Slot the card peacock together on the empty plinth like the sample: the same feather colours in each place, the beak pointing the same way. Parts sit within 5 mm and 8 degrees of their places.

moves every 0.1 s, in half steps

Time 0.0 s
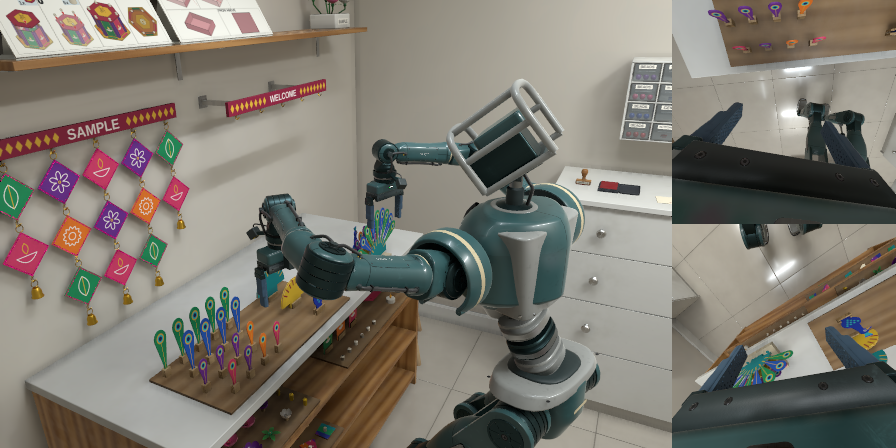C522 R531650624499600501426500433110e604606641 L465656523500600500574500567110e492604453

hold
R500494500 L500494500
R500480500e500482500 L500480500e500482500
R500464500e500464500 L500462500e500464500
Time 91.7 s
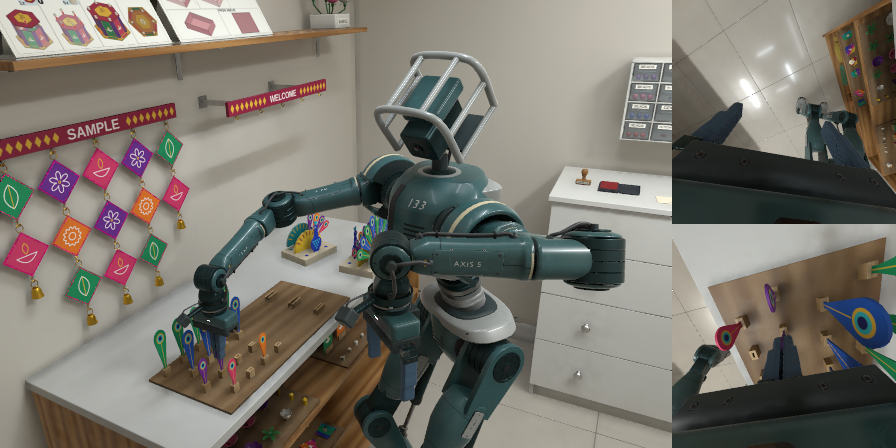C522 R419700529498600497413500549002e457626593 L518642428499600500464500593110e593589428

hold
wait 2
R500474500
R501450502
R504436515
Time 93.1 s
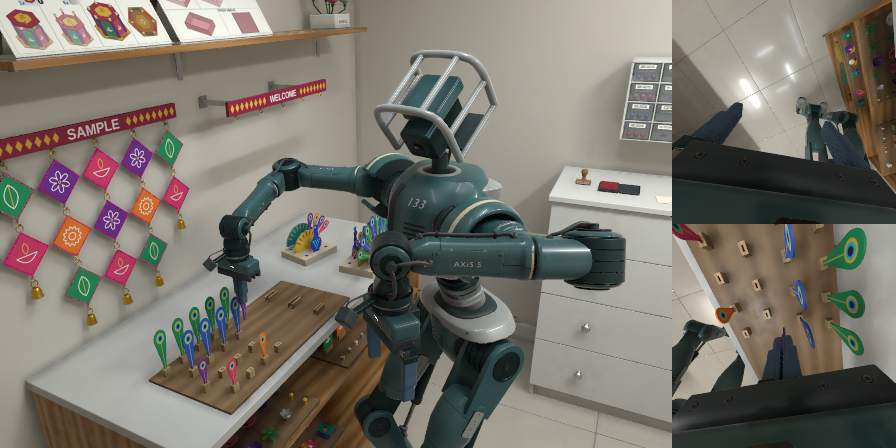C522 R430682568499600500415499553001e460613633 L518642428499600500464500593110e593589428

R529490616503504497500
R529492616503504497500
R527492614503504497500
R527494614503504497500
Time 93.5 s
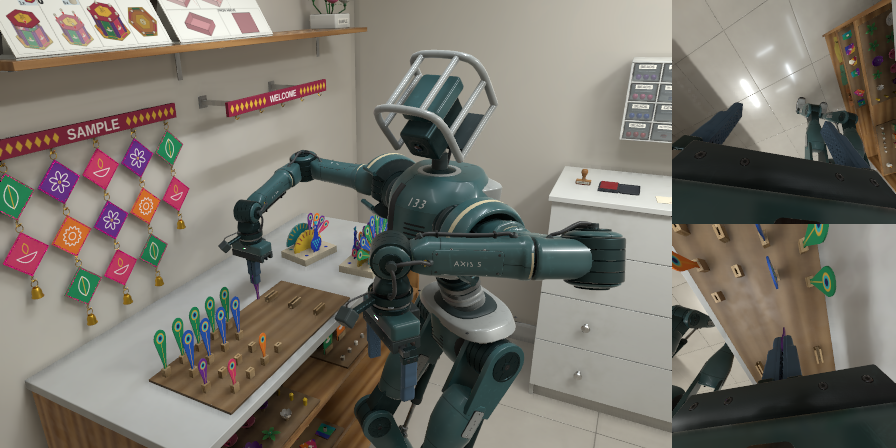C522 R436680592500600502417499556001e472613653 L518642428499600500464500593110e593589428

R527494614
R526496612502504499500
R526496612503504497500
R524496614503504497500
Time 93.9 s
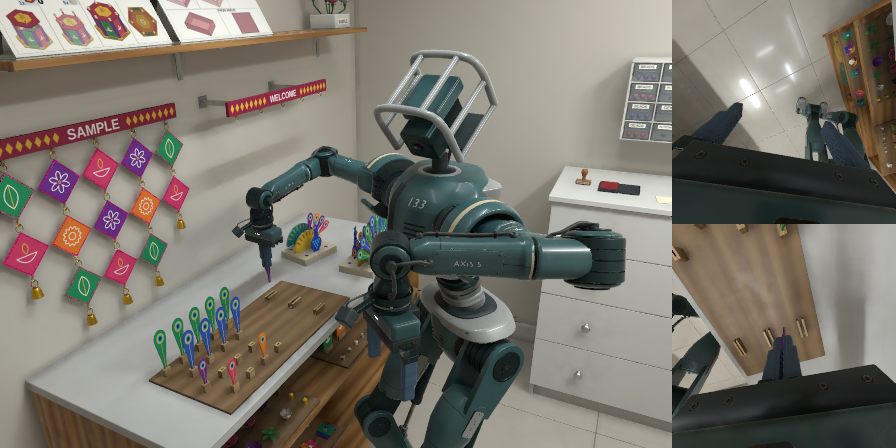C522 R441679616502600503418500558001e488614669 L518642428499600500464500593110e593589428

R526496615503504497500
R526498615
R524498614503504497500e583512533
R524496614503504497500e580516526
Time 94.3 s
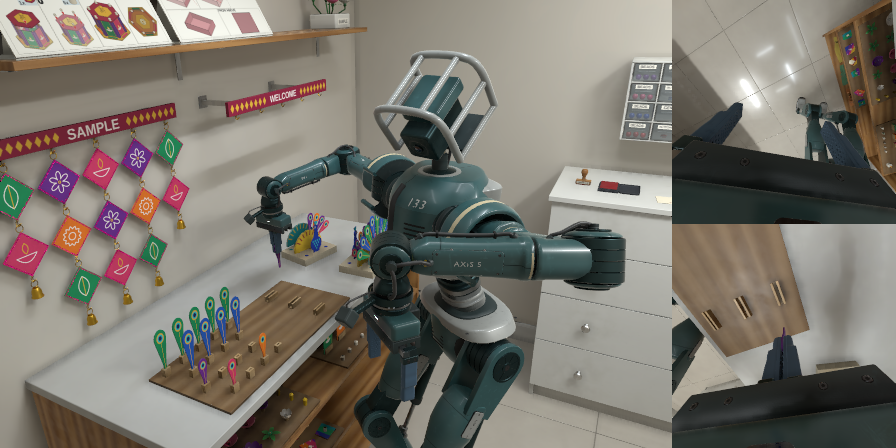C522 R447679640503600504420500560001e506616678 L518642428499600500464500593110e593589428

R523494612503504497500e573518521
R524494614503504500500e569514516
R524496616504506499500
R524494616
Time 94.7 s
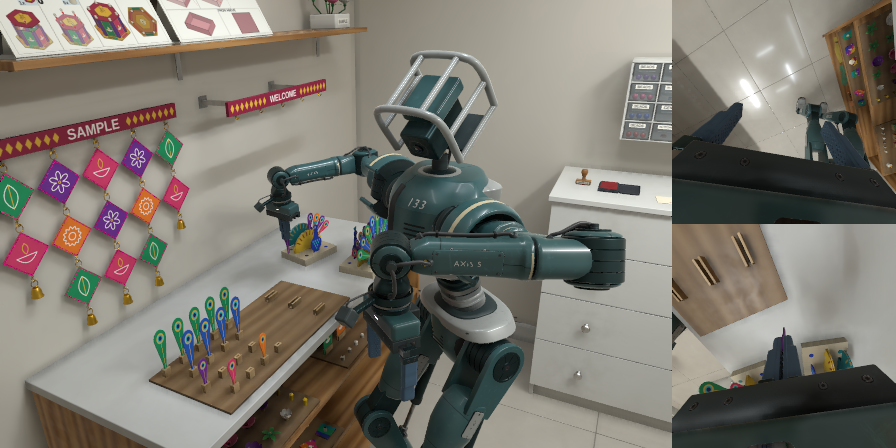C522 R452678664504600506422500563001e521619682 L518642428499600500464500593110e593589428

R522492613503504497500
R524492614503504497500
R526492615503504497500e530504502
R524490614504506499500e521506501
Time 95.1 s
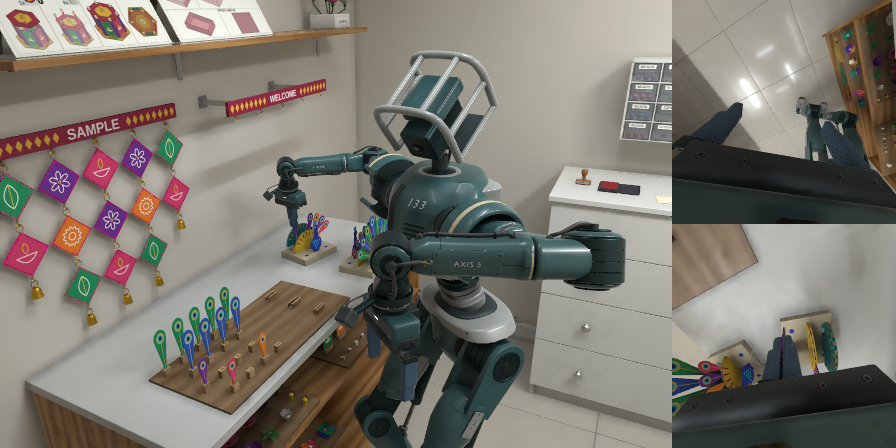C522 R456676685506600507423500564001e529619683 L518642428499600500464500593110e593589428

R523490612e516504500
R522490608503504500500e506500501
R519494595503504497500e497498500
R513508564
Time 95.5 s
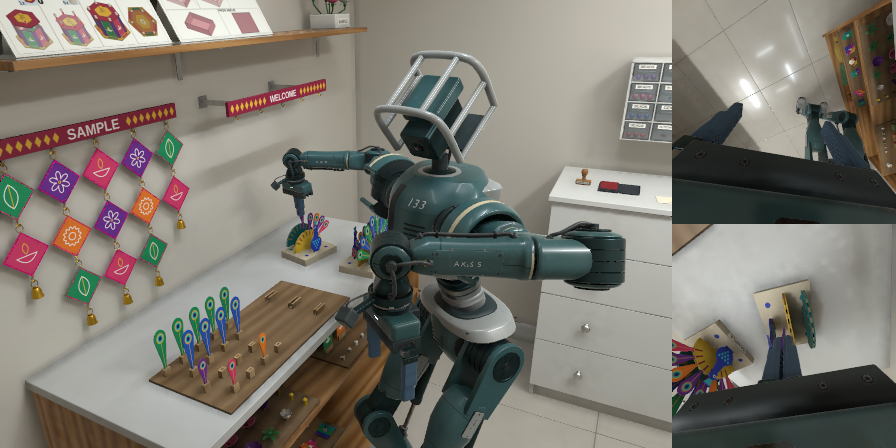C522 R462674710507599508426500567001e531620683 L518642428499600500464500593110e593589428

R508522535
R503518513
hold
hold
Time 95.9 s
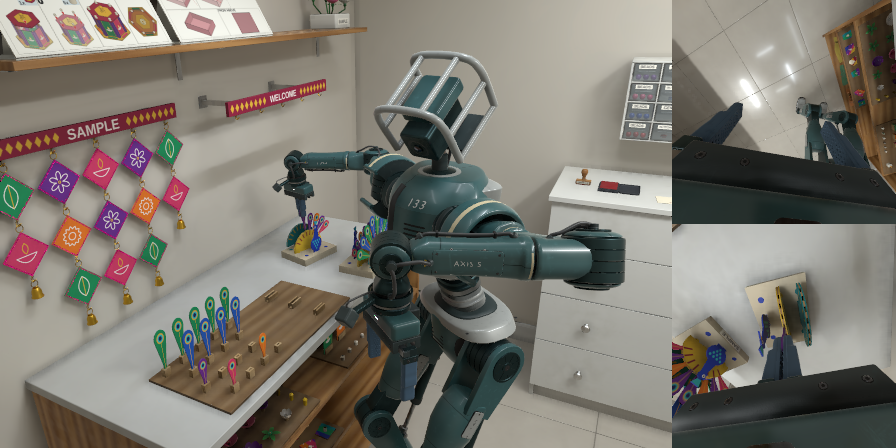C522 R462677712507599509426500567001e530619683 L518642428499600500464500593110e593589428

hold
hold
R500502500
R500504500500502500500
R500508500500504500500
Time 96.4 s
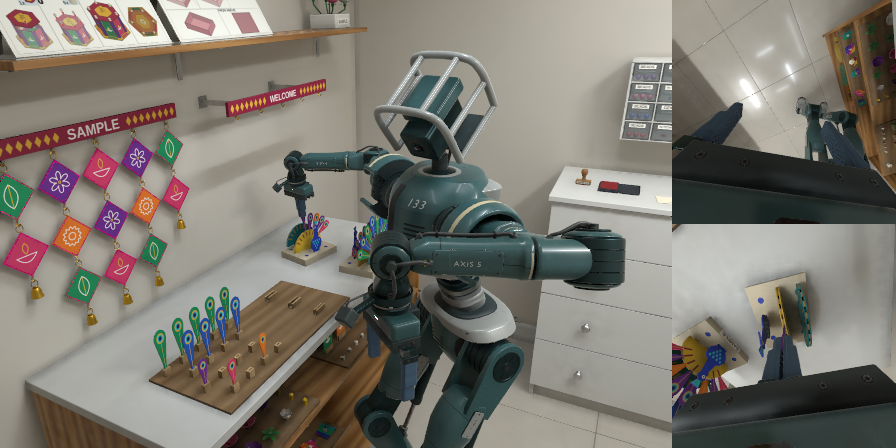C522 R462678712507599509426499567001e530619683 L518642428499600500464500593110e593589428

R500510500
R501512502
R501512502
R501512502
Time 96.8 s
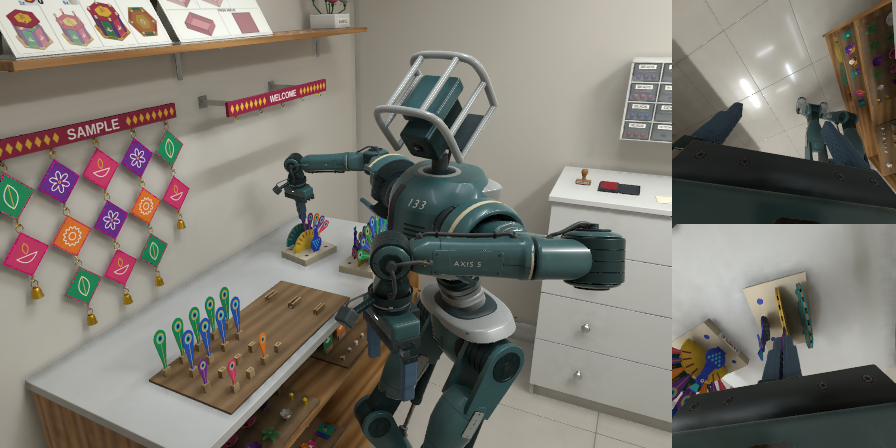C522 R462680713507599509427499568001e530620683 L518642428499600500464500593110e593589428

R500512500
R501512502
R501512502
R501512502
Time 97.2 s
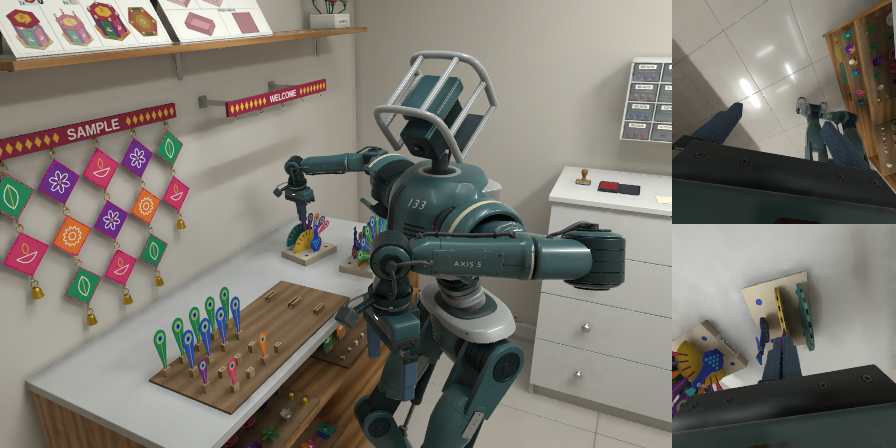C522 R462682713507599509427499568001e530620683 L518642428499600500464500593110e593589428

R500512500
R500510500
R500508500
R501506502500500500523
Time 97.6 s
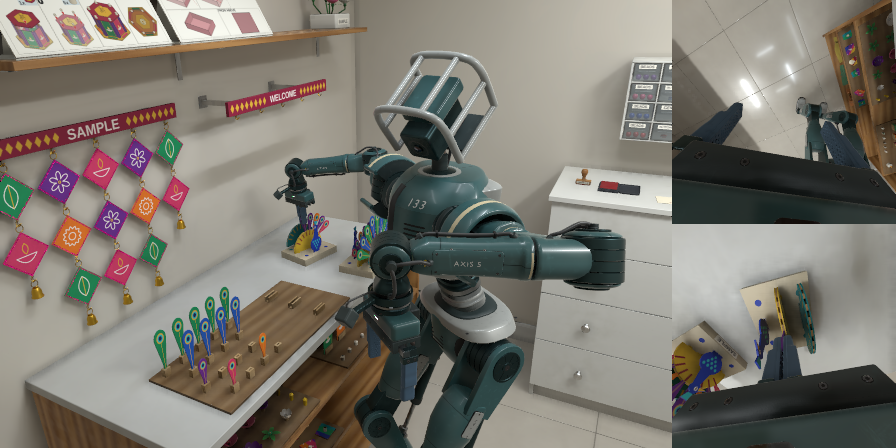C522 R463685713508599509427499568001e529620683 L518642428499600500464500593110e593589428

hold
R500502500
hold
hold
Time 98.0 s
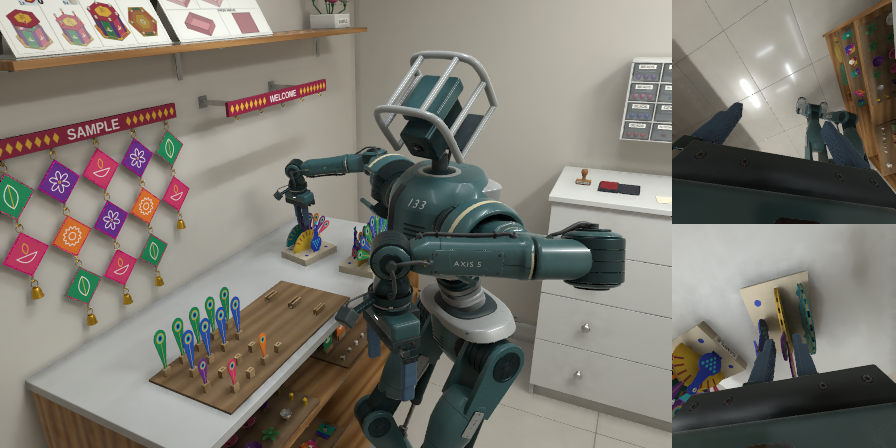C522 R463685713508599509427499568024e529620683 L518642428499600500464500593110e593589428

hold
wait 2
R496478495
R487460487498498501500
R470468465497496503500e484502500
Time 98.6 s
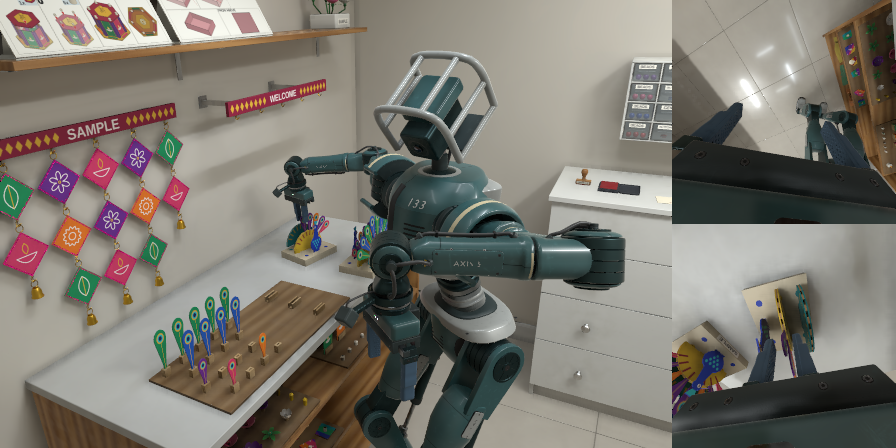C522 R462681712507599509427499568024e529619683 L518642428499600500464500593110e593589428

R452488443495494504500e473504498
R445502421495492504500e468502498
R451508406495492504500e475500497
R462510395495494504500e480500498
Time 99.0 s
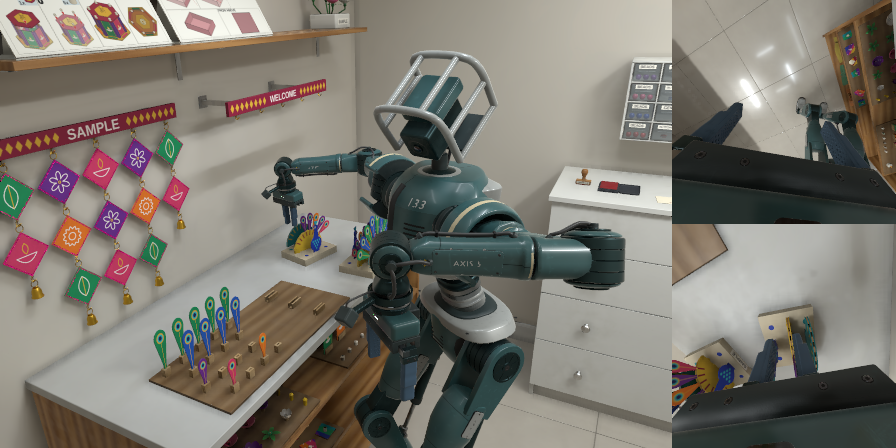C522 R451680697504600506423500564024e524620683 L518642428499600500464500593110e593589428

R472510392494494502500e480498498
R479508391496494501500e480496498
R485506392497496503500e479500496
R488504389497496503500
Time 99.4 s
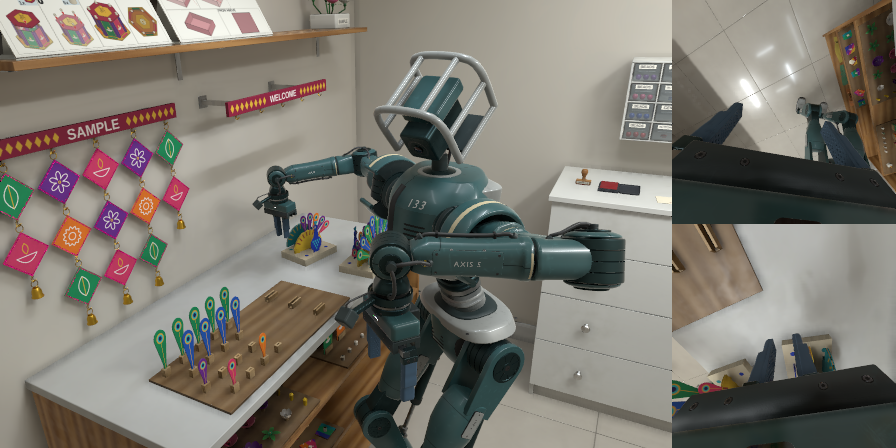C522 R447682677503600504421500562024e520619682 L518642428500600500464500593110e593589428

R492504388495496504500
R498504389496496501500
R498502389496496501500
R498502389497496503500
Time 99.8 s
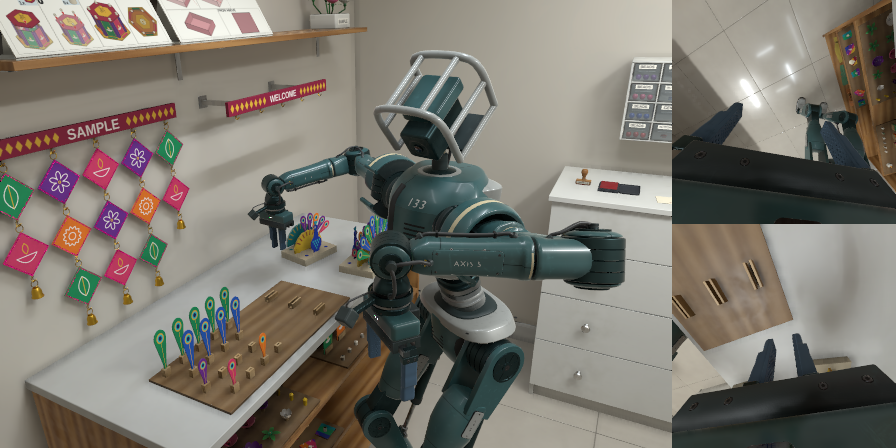C522 R446682653501600502419500559024e513618681 L518642428499600500464500593110e593589428

R501502389497496503500
R504502389497496503500
R504502389496496501500
R504502389
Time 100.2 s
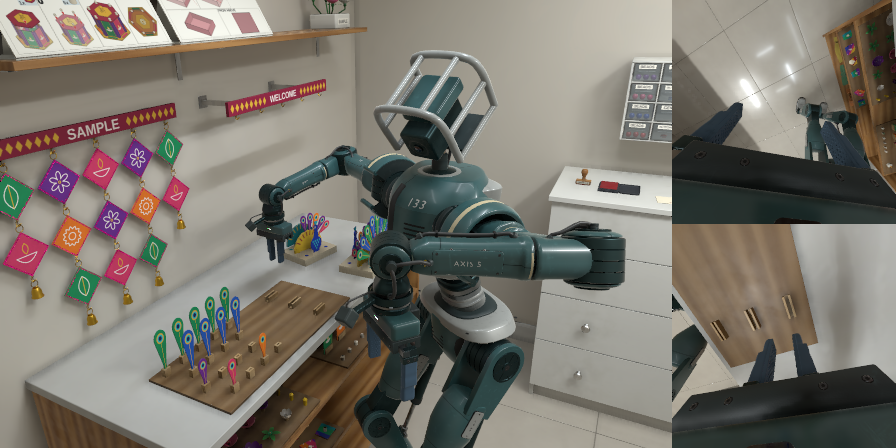C522 R446683627499600499418500557024e502616677 L518642428499600500464500593110e593589428

R504502389497496500500
R502502391497496503500
R501502389e424486450 Le500500500
R501502389497498503500e422486442
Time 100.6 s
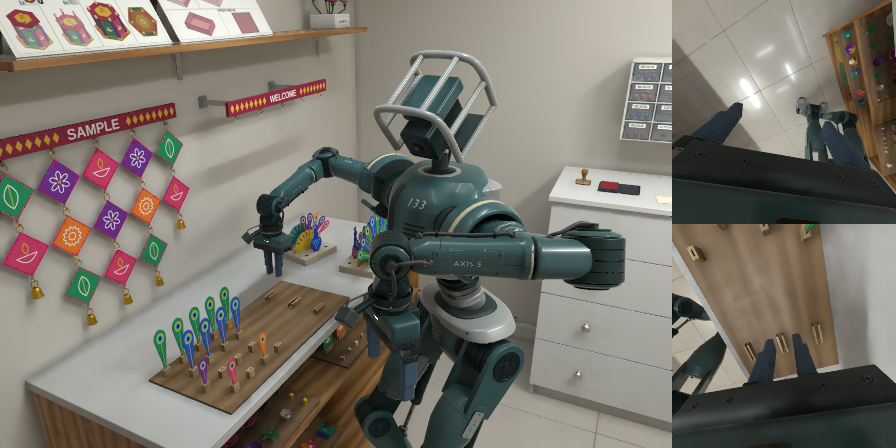C522 R447684604498600498416500555024e487614668 L518642428499600500464500593110e593589428

R501502389497496503500e425488435
R501504389496496501500e427492425
R499504390496496501500
R499504390
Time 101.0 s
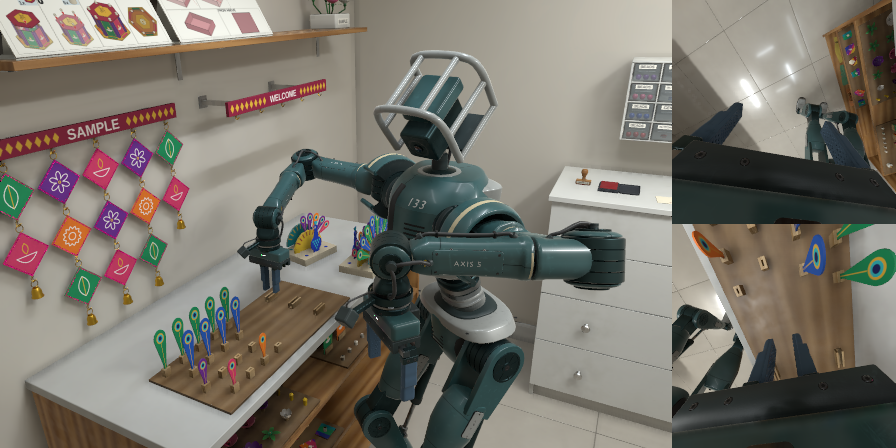C522 R447684580497600496415500553024e471612653 L518642428500600500464500593110e593589428

R498504389497496503500
R495504388497496503500
R494504390497496503500e457502404
R493506395497496503500e465500405
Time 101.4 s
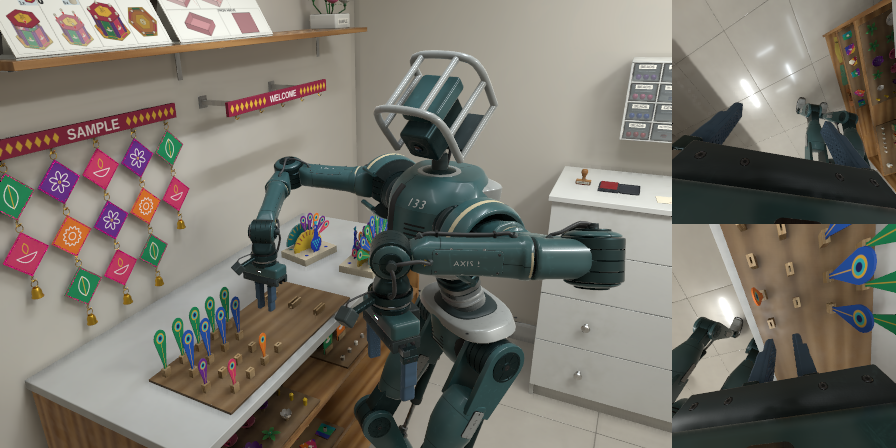C522 R446685557496600494414500551024e460613633 L518642428499600500464500593110e593589428

R493510405497496503500
R496520437
R497524464497498500500
R498520488
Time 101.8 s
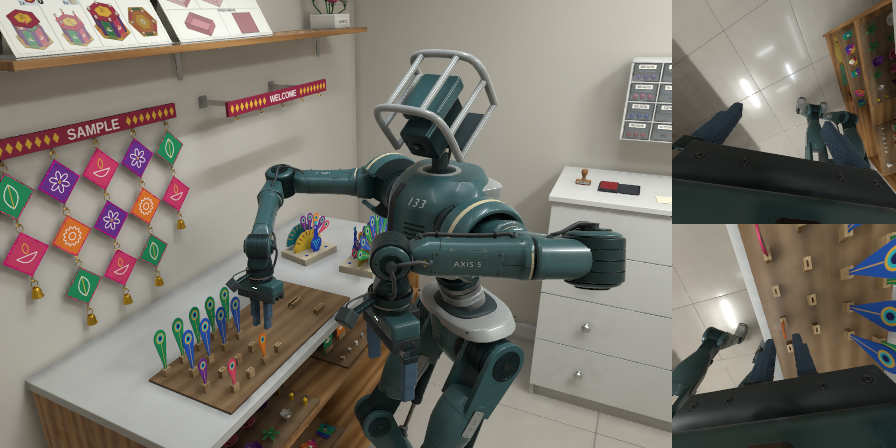C522 R445689542496600493413500549024e456615619 L518642428500600500464500593110e593589428

hold
hold
hold
hold
R498516501
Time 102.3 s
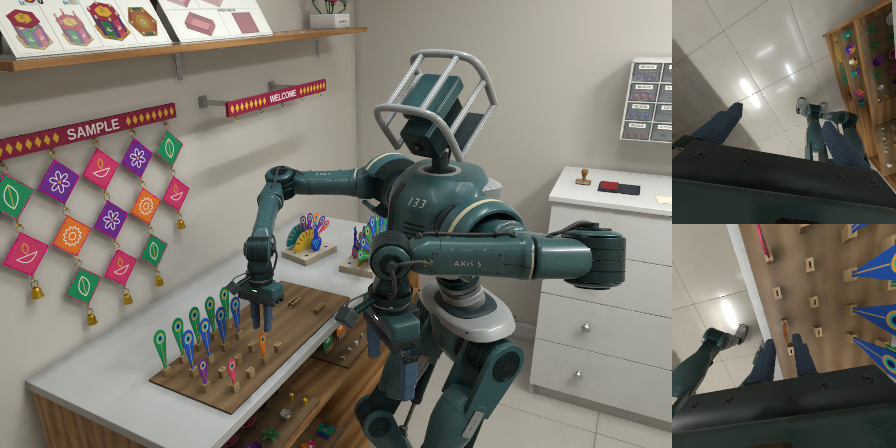C522 R445690542496600492413500549024e456616619 L518642428499600500464500593110e593589428

R498532501500500503500
R500540500
R500532500
R501526502
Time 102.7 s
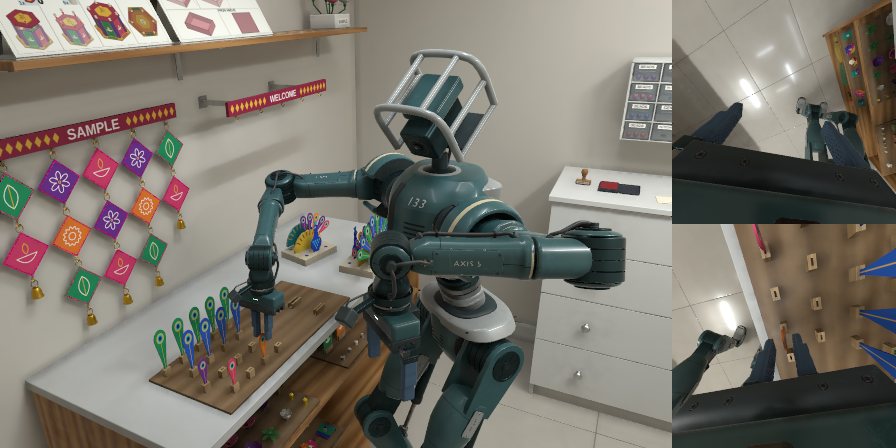C522 R445696542494600492413499549024e456619618 L518642428499600500464500593110e593589428

R500518500
R500512500
hold
R500502500
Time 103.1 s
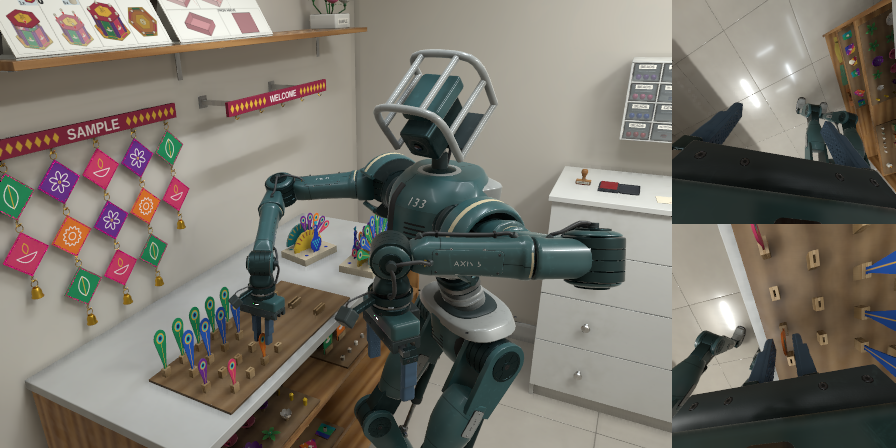C522 R445699542494600492412499548024e457620618 L518642428499600500464500593110e593589428

R500500500500500500476
hold
hold
hold
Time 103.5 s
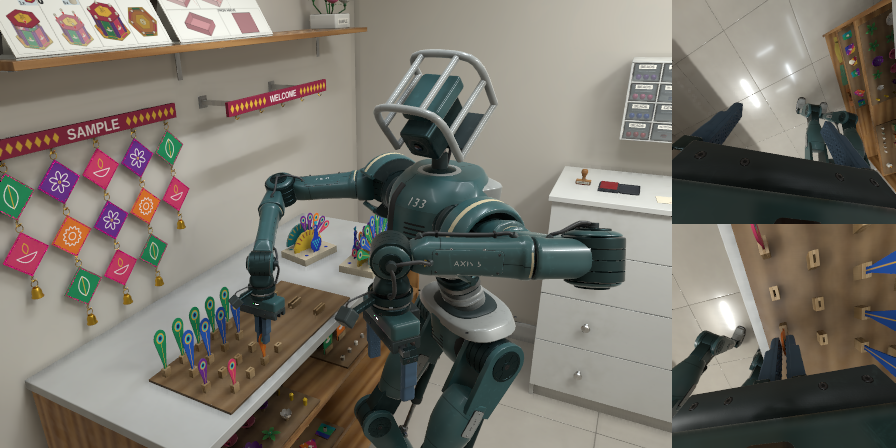C522 R445699542494600492412499548003e457620618 L518642428499600500464500593110e593589428

hold
hold
hold
hold
R500476500
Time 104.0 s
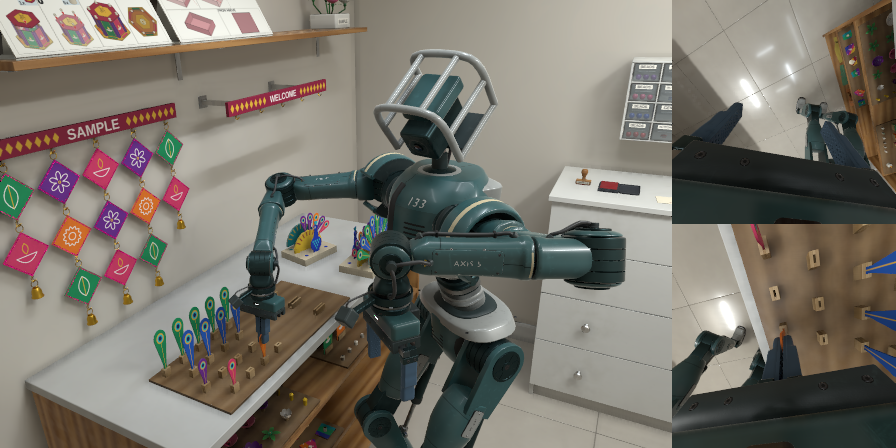C522 R445699542494600492412499548001e457620618 L518642428499600500464500593110e593589428

R500452503
R501438514
R503440533502502499500
R504454566505502496500e516468559
